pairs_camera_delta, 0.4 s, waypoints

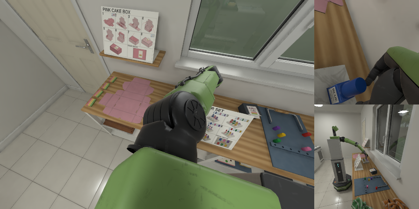R 225 -129 963, 21 49 85, -39 -75 53, 19, tips 15 23 125, 15 71 125, 6 43 74, -10 40 66. Base. Head -72 56. Camera 1585, 0 -56 -83

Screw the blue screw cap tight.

position x=-35 y=-3 z=+3 rotation rx=+1.1 ry=-0.4 rz=+0.2 grip=-1 thumb thumb_x=+0 thumb_y=+1 thumb_z=+0 index index_x=+0 index_y=-1 index_z=+0 middle middle_x=+0 middle_y=+0 middle_z=-1 ring ring_x=+0 ring_y=+0 ring_z=+0 | base forward=+0 left=+0 turn_left=-0.1
